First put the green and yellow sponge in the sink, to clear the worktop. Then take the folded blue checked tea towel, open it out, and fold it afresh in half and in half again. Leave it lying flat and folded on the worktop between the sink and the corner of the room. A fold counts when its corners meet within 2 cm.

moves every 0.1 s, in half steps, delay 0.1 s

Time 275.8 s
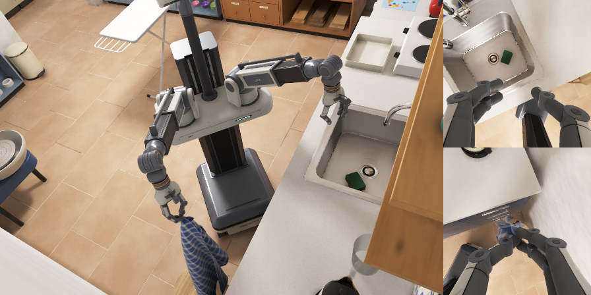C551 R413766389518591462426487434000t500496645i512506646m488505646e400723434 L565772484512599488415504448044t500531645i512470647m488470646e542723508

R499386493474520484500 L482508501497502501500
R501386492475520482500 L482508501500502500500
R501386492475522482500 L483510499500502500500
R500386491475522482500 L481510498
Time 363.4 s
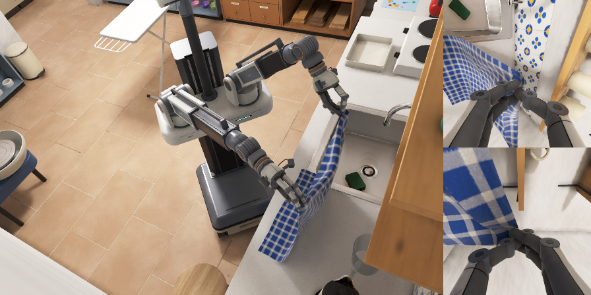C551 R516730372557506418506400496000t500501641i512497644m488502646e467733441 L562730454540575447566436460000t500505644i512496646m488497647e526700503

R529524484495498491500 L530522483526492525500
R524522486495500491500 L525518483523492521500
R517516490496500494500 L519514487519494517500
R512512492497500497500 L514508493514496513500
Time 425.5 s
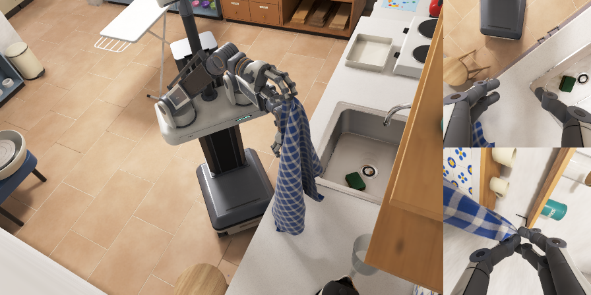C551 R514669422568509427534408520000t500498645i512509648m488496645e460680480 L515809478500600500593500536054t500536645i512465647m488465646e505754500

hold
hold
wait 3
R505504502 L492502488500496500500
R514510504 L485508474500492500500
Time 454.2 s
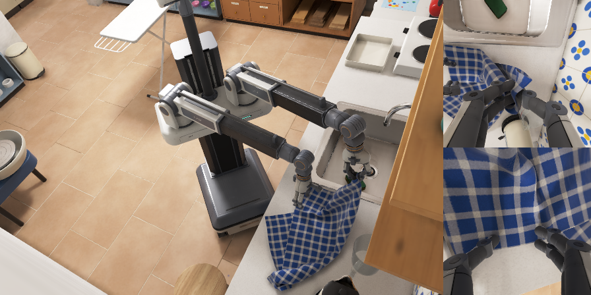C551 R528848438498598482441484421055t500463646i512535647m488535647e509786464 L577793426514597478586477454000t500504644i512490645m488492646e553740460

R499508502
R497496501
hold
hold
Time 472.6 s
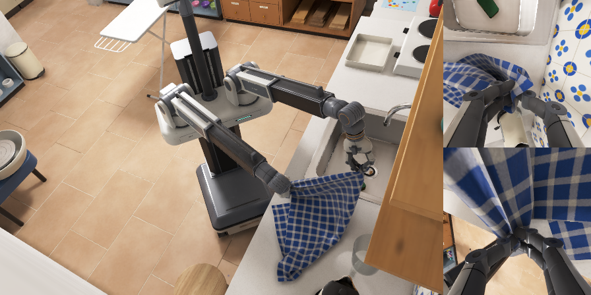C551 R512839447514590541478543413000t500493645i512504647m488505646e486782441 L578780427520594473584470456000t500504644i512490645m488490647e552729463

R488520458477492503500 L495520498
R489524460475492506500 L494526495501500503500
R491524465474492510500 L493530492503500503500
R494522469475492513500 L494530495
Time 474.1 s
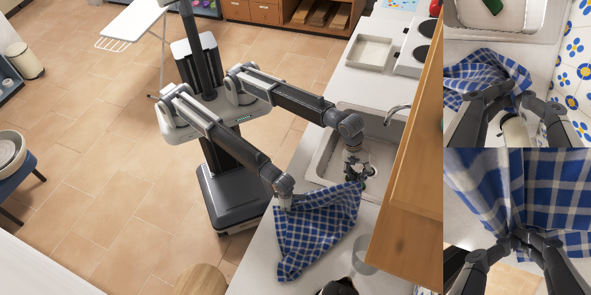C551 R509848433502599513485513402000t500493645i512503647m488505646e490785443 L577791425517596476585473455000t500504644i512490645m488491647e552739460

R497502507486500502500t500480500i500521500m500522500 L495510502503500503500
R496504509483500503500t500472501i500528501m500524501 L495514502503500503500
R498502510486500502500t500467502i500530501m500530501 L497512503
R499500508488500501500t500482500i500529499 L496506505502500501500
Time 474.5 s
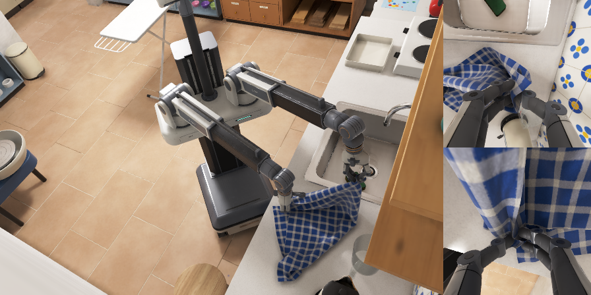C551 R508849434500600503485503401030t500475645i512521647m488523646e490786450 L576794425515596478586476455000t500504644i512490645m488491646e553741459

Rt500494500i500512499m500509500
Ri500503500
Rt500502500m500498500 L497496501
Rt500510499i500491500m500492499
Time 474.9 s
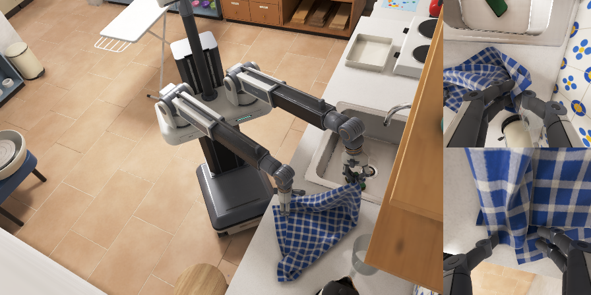C551 R508849434500600500485500401056t500463645i512538646m488536646e490786452 L576795425515597478586477455000t500504644i512490645m488491646e553741459

Rt500518496i500486498m500486498
Ri500487498m500487498
Rt500493501i500503501m500505501
hold
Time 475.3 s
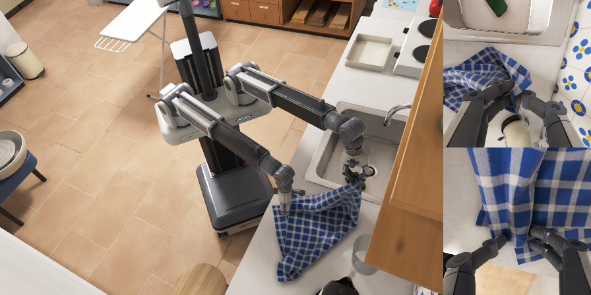C551 R508849434500600500485500401028t500479642i512525645m488524645e490786452 L576795425515597478586477455000t500504644i512490645m488491646e553741459

hold
hold
Ri500502500
hold
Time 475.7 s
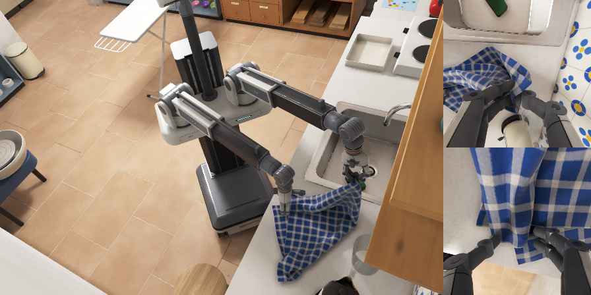C551 R508849434500600500485500401053t500465645i512534647m488535647e490786452 L576795425515597478586477455000t500504644i512490645m488491646e553741459

hold
R498486504
R501472507
R511460516
R522458525
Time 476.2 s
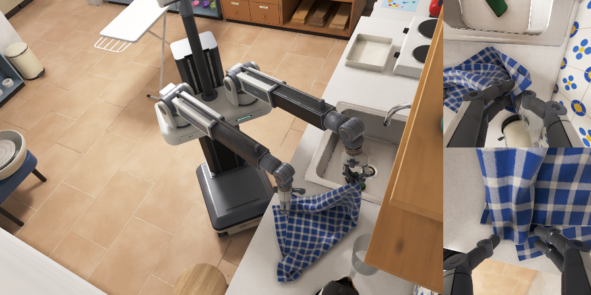C551 R509846435500600500485500401053t500464645i512535647m488535647e490784452 L576795425515597478586477455000t500504644i512490645m488491646e553741459

R524468526
R519482522
R509490510
R502494505
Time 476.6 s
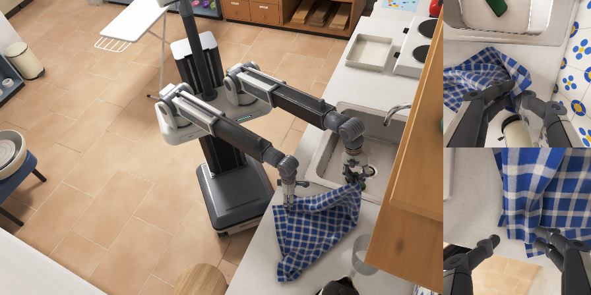C551 R513840439500600500485500401053t500464645i512535647m488535647e494779456 L576795425515597478586477455000t500504644i512490645m488491646e553741459

hold
hold
R505500504500504500500
R513504506500508500500
R520510509500512500500
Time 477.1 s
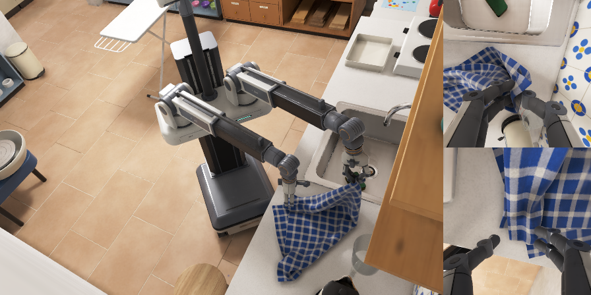C551 R514841440500600500483500401053t500464645i512535647m488535647e495779456 L576795425515597478586477455000t500504644i512490645m488491646e553741459

R521514507500514500500
R515520507
R507522503
R503520503
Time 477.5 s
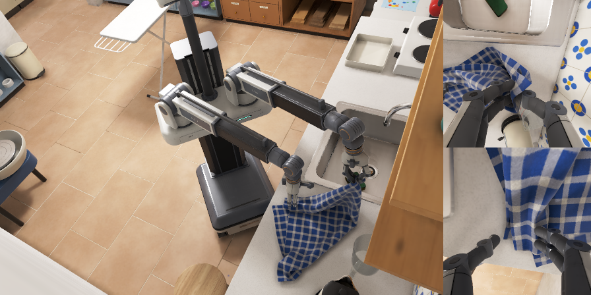C551 R518845441500600500476500403053t500464645i512535647m488535647e499783457 L576795425515597478586477455000t500504644i512490645m488491646e553741459

R499512502
R498506504
hold
hold
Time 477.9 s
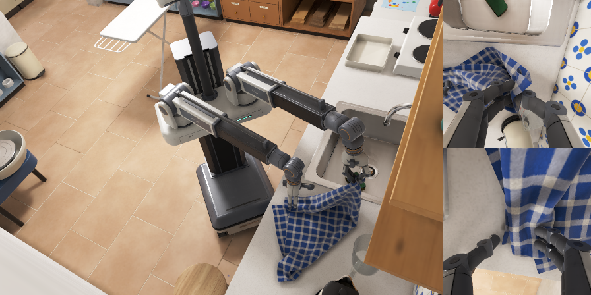C551 R518848441500600500476500403053t500464645i512535647m488535647e499785457 L576795425515597478586477455000t500504644i512490645m488491646e553741459

R497496501
hold
hold
hold
R497494501
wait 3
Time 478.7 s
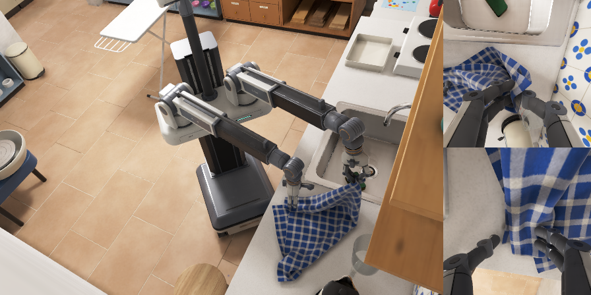C551 R518847441500600500476500403053t500464645i512535647m488535647e499784457 L576795425515597478586477455000t500504644i512490645m488491646e553741459

R499500502
R499504502
R499508502
R499508502
R497508501
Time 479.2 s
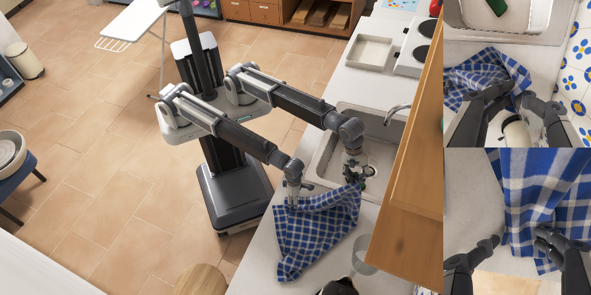C551 R518849441500600500476500403053t500464645i512535647m488535647e499785457 L576795425515597478586477455000t500504644i512490645m488491646e553741459

R497496501
hold
hold
hold
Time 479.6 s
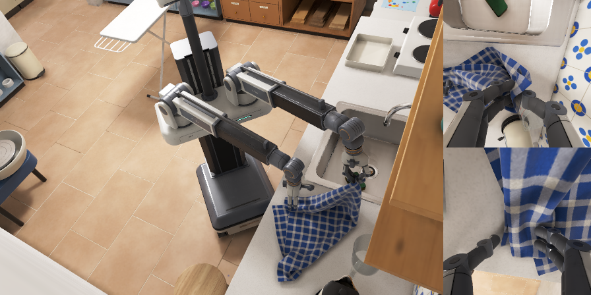C551 R518849441500600500476500403053t500464645i512535647m488535646e499786457 L576795425515597478586477455000t500504644i512490645m488491646e553741459

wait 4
R497498497
R494498489
R493498482m500501500
R492498479i500501500
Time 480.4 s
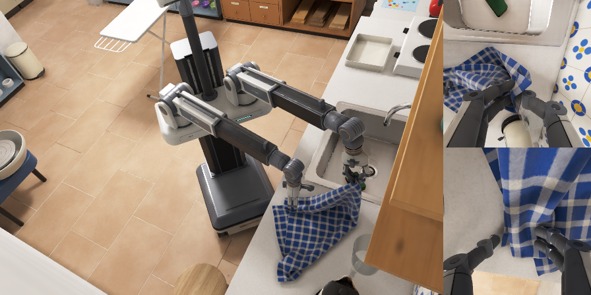C551 R518849439500600500476500403053t500464645i512535647m488535646e499786455 L576795425515597478586477455000t500504644i512490645m488491646e553741459

R493498482
R493498482m500501501
R494498489
hold
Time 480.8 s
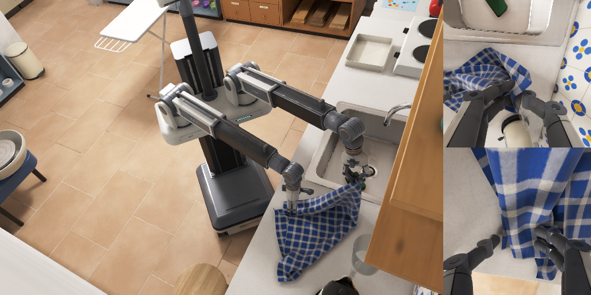C551 R517849435500600500476500403053t500464645i512535647m488535647e498786451 L576795425515597478586477455000t500504644i512490645m488491646e553741459

R497498501
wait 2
Rm500502500
R499492502
R499484502
R498476504
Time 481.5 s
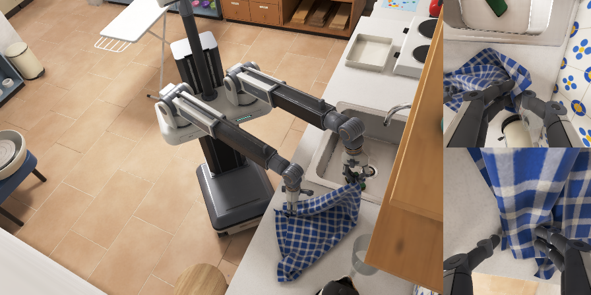C551 R517848435500600500476500403054t500464645i512535647m488535647e498785451 L576795425515597478586477455000t500504644i512490645m488491646e553741459

R497470503498500499500m500500499
R491472500486500502500m500499500
R486480496473502506500
R483486494466502507500
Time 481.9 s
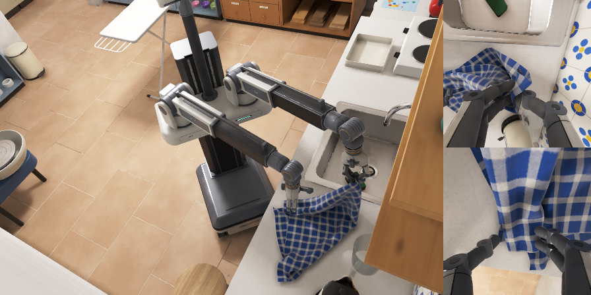C551 R516844434499600496476496403054t500464645i512535647m488536646e497781453 L576795425515597478586477455000t500504644i512490645m488491646e553741459

R481488494465500509500
R484498497473500507500
R491508500480500504500
R496514505488500501500
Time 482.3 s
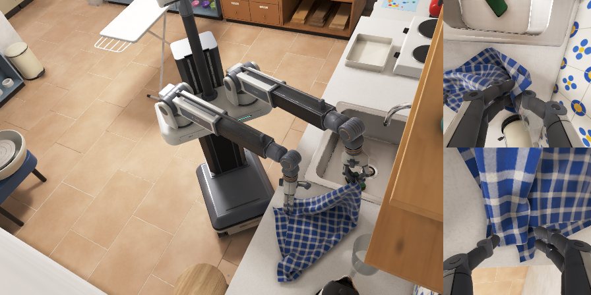C551 R513842433494597475476474406054t500464645i512535647m488535647e497782464 L576795425515597478586477455000t500504644i512490645m488491646e553741459

R501514512
R503512512
R502510510
hold
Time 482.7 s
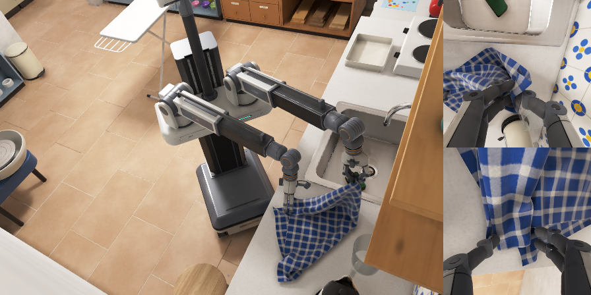C551 R513846434493595470476469408054t500464645i512535647m488535647e497786468 L576795425515597478586477455000t500504644i512490645m488491646e553741459

hold
hold
R497498503
R498502504
R498506505
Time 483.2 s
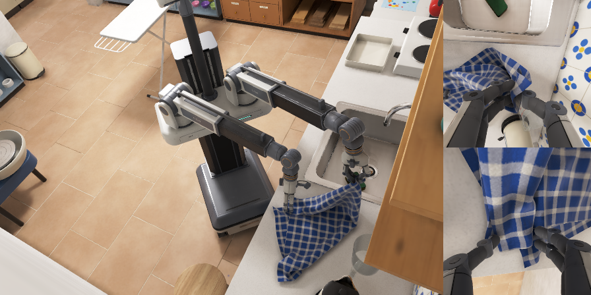C551 R513846434493595470476469408054t500464645i512535647m488535647e497786468 L576795425515597478586477455000t500504644i512490645m488491646e553741459

R499506506
R498496499
Rt500497501
Rt500496501
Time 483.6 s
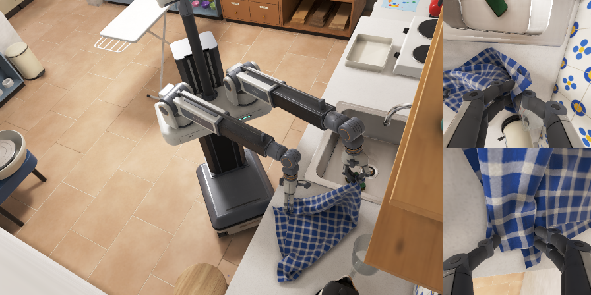C551 R513847435493595470476469408053t500466645i512535647m488535647e497787468 L576795425515597478586477455000t500504644i512490645m488491646e553741459

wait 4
R497490501504500500500
R498484499512500499500
R498480499521500496500
R498482499527498493500t500501500
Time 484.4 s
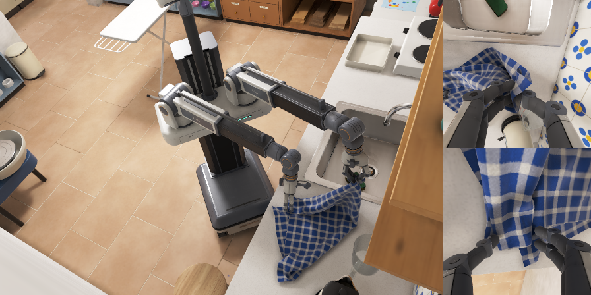C551 R513845434494597475476474406055t500463646i512535647m488535647e497784464 L576795425515597478586477455000t500504644i512490645m488491646e553741459

R500488500533498491500
R502498501534500489500
R503506503532500488500
R502508505529500489500
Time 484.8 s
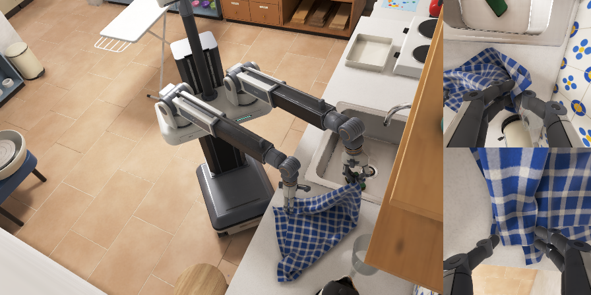C551 R514844435499600495476495403055t500463646i512535647m488535647e495782454 L576795425515597478586477455000t500504644i512490645m488491646e553741459

R501506503523500493500
R501502503516500494500
R499500502
hold
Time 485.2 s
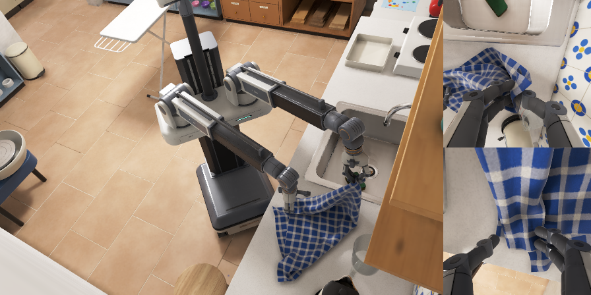C551 R515846435505599511476512404054t500464646i512535647m488535647e493783446 L576795425515597478586477455000t500504644i512490645m488491646e553741459

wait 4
R499498502
hold
hold
hold
R501500503503500497500
R503502503507498494500
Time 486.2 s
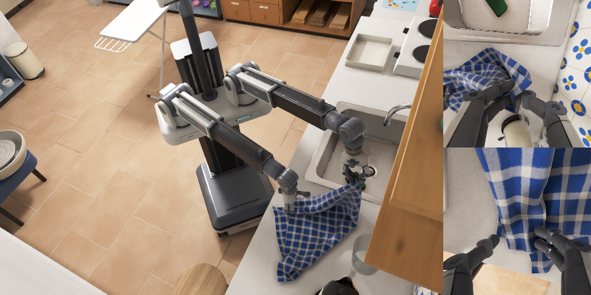C551 R515846436506599512476513404054t500464646i512535647m488535647e493784445 L576795425515597478586477455000t500504644i512490645m488491646e553741459

R503504503503498497500
R503506503496500500500
R504506506487500505500
R502504505483500508500
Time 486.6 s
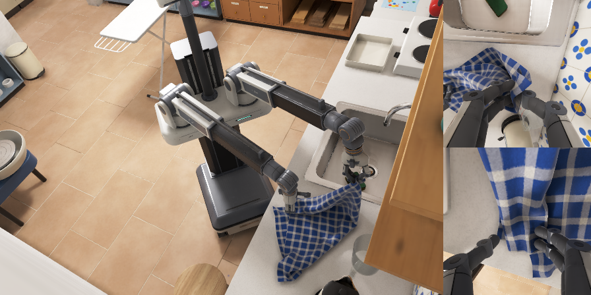C551 R516847436508599514477515404054t500464646i512535647m488535647e493785445 L576795425515597478586477455000t500504644i512490645m488491646e553741459

R500504504481502509500
R498504504483502510500
R498502504486500507500
R499500502491500505500
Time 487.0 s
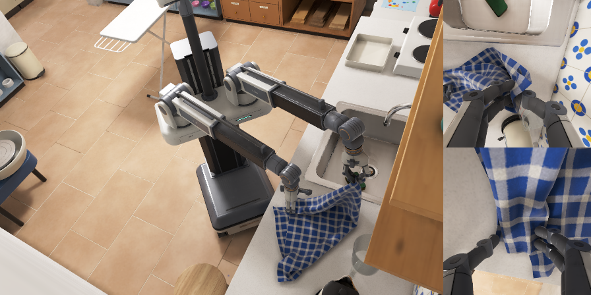C551 R516849436501600500476500403054t500464646i512535647m488535647e497786453 L576795425515597478586477455000t500504644i512490645m488491646e553741459

R499498502495500502500i500499500
hold
hold
hold
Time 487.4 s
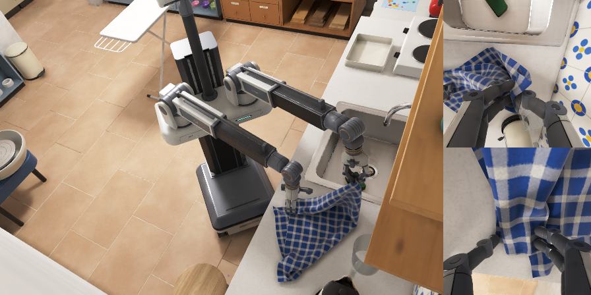C551 R516849436499600497476497403054t500464646i512535647m488535647e497786454 L576795425515597478586477455000t500504644i512490645m488491646e553741459

R498496504495500502500
R498496504489500504500
R499496506486500502500
R499496506486500502500
R498496505486500502500
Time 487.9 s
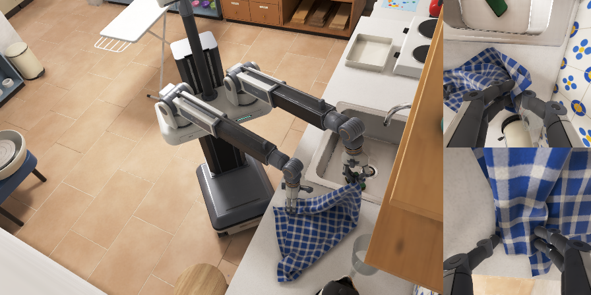C551 R516849436498599490476489403054t500464646i512535647m488535647e498786459 L576795425515597478586477455000t500504644i512490645m488491646e553741459

R498498504485500504500
R497498501503500499500
hold
hold
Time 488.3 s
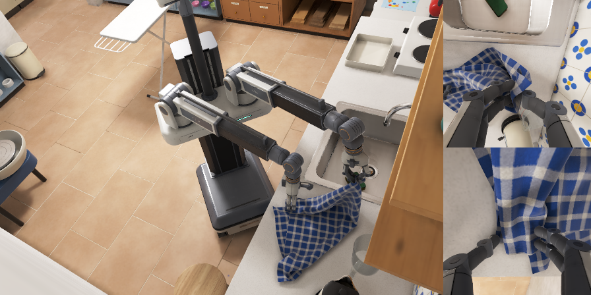C551 R516848437497599487476486404053t500464646i512535647m488535647e498786460 L576795425515597478586477455000t500504644i512490645m488491646e553741459

hold
hold
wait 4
R499496502495500502500
R500496504488500503500
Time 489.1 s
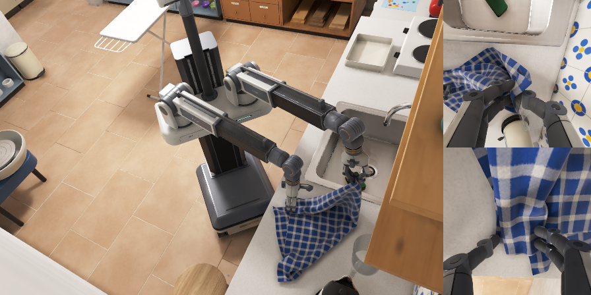C551 R516849437497599487476487404053t500464646i512535647m488535647e498786461 L576795425515597478586477455000t500504644i512490645m488491646e553741459

R500496509485500504500
R500496515485500504500
R501498522482500505500t500498500
R503498528480500504500
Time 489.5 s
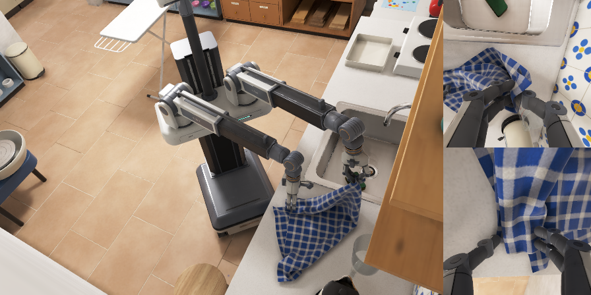C551 R517848438494597477477477406052t500466645i512535647m488535647e500787468 L576795425515597478586477455000t500504644i512490645m488491646e553741459

R503500532486500502500t500496500
R503502532493500501500t500495500
R502504534t500494501
R502504534t500492501
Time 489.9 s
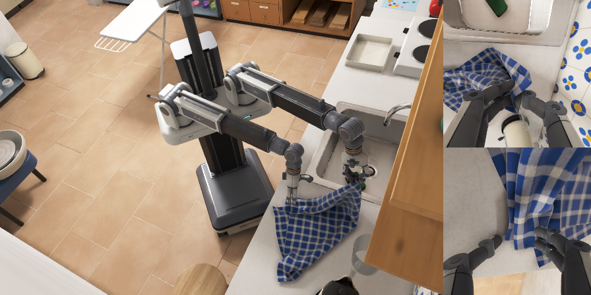C551 R517848444493595470477469408049t500469644i512535647m488535647e501787477 L576795425515597478586477455000t500504644i512490645m488491646e553741459

R503502537t500491502
R504504535t500490502
R503504532t500489502
R503504528t500488502
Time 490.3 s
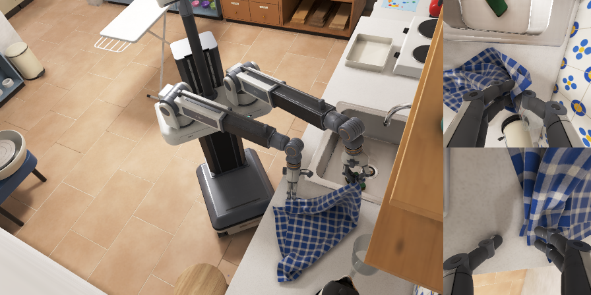C551 R518848450493595469477469408049t500469644i512535647m488535647e501787482 L576795425515597478586477455000t500504644i512490645m488491646e553741459

R501504522t500487502
R502504516t500486502
R500504511t500486502
Rt500485502
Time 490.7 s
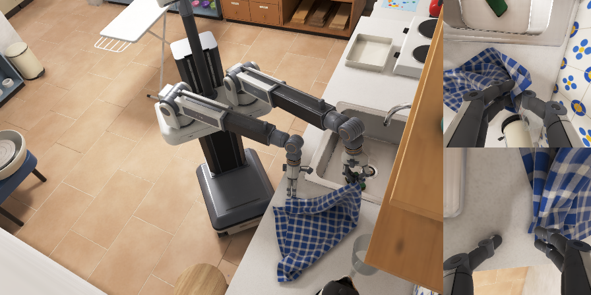C551 R519847453493595470477469408050t500468645i512535647m488535647e501787484 L576795425515597478586477455000t500504644i512490645m488491646e553741459

hold
Rt500485501
R498502504t500498501i500495500m500495500
R497494501t500503501
R495480496t500504500i500495500m500495500
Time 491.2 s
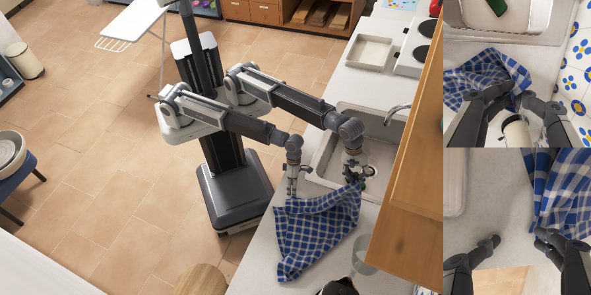C551 R519847453493595470477469408050t500466645i512533647m488533647e501787484 L576795425515597478586477455000t500504644i512490645m488491646e553741459

R491464485502500501500t500502500i500499500m500499500
R488460473507500499500t500509498i500493499m500493499
R486476459518498495500t500501500i500499500m500499500
R484492447527496493500t500509498i500493499m500492498
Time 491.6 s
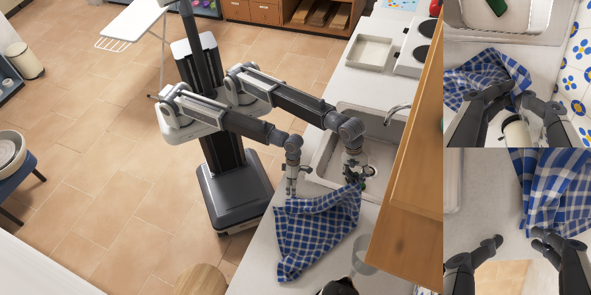C551 R517841448494597475478475406038t500473645i512527646m488527647e499781477 L576795425515597478586477455000t500504644i512490645m488491646e553741459

R483502440532494492500t500498500i500501500m500501500
R485506441531494494500m500501500
R486512452524496495500t500496501
R489520466517498497500
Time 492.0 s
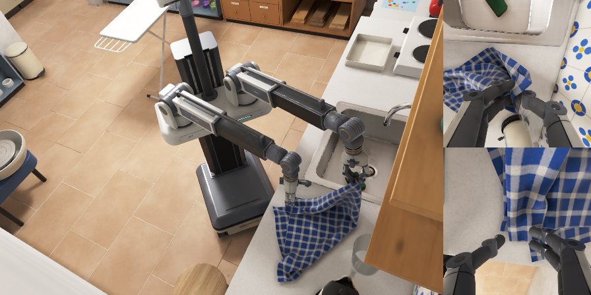C551 R514843437498600496480496402039t500471645i512527646m488527646e496781456 L576795425515597478586477455000t500504644i512490645m488491646e553741459

R489522480
R493520490
hold
R497502501
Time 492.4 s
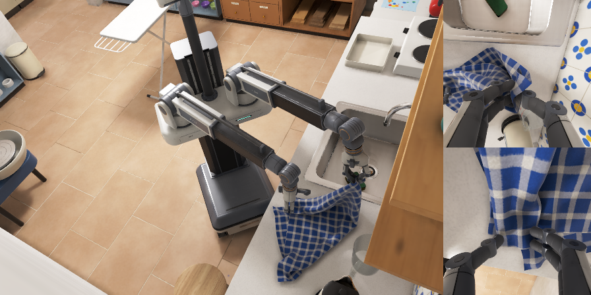C551 R513847434499600500481499402040t500471645i512528646m488528646e495784451 L576795425515597478586477455000t500504644i512490645m488491646e553741459

hold
hold
R499498502501500498500
R499502502
R498506499
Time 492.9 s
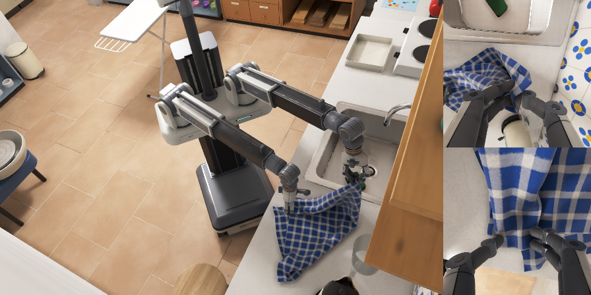C551 R513848434500600500481500402040t500471645i512528646m488528646e495785451 L576795425515597478586477455000t500504644i512490645m488491646e553741459

R498508499
R497510501
R498510504
R499494502
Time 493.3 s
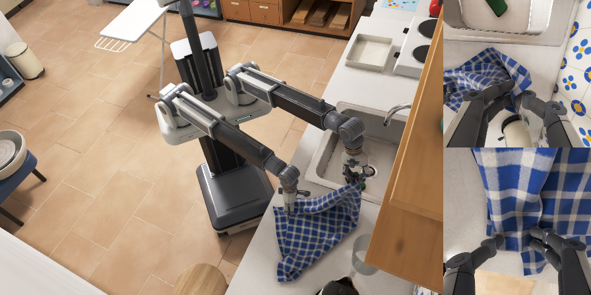C551 R513849434500600500481500402040t500471645i512528646m488528646e495786451 L576795425515597478586477455000t500504644i512490645m488491646e553741459

R497494501i500500501
Ri500500501
hold
hold
hold
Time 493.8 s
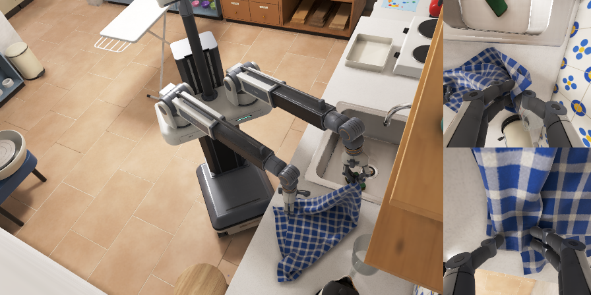C551 R513849434500600500481500402040t500471645i512528647m488528646e495786451 L576795425515597478586477455000t500504644i512490645m488491646e553741459

Rt500503500i500496500m500497500
R498498504t500505500i500495500m500495500
Ri500495500
Rt500505500i500494500m500495500
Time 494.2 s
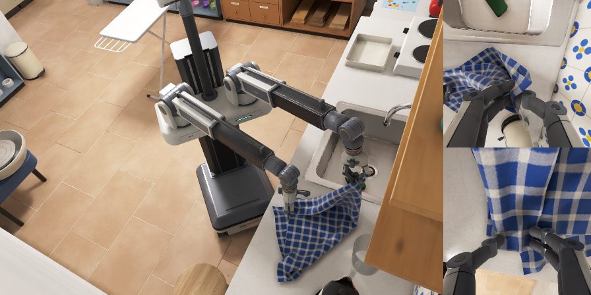C551 R513849434500600500481500402034t500474645i512525647m488525646e495786451 L576795425515597478586477455000t500504644i512490645m488491646e553741459

R499496502t500505500i500494500m500495500
Rt500505500
Rt500505500i500494500m500495500
Rt500505500i500494500m500495500
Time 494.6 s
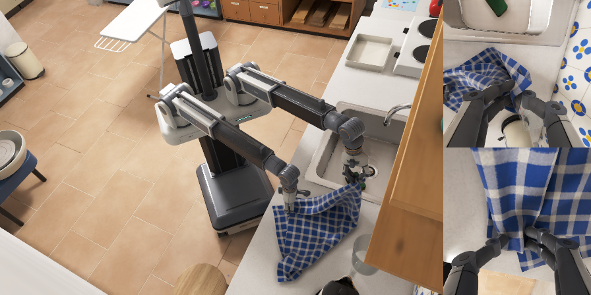C551 R513849434500600500481500402024t500479645i512520647m488520646e495786451 L576795425515597478586477455000t500504644i512490645m488491646e553741459

Rt500505500i500494500
Rt500505500i500494499m500495500
Rt500505500i500494499m500495500
Rt500505500i500494500m500495500
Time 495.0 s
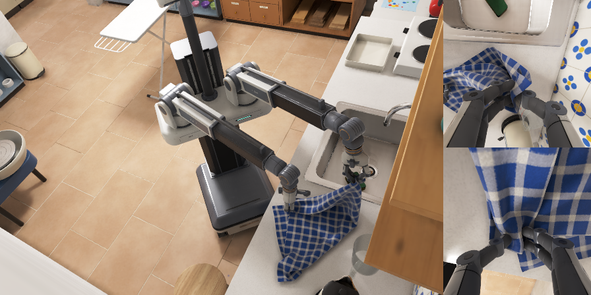C551 R513849434500600500481500402015t500483646i512515647m488516647e495786451 L576795425515597478586477455000t500504644i512490645m488491646e553741459

Rt500506500i500494500m500495500
Rt500506500i500494500m500495500
Rt500507499i500493499m500494500
Rt500505499i500492499m500494500
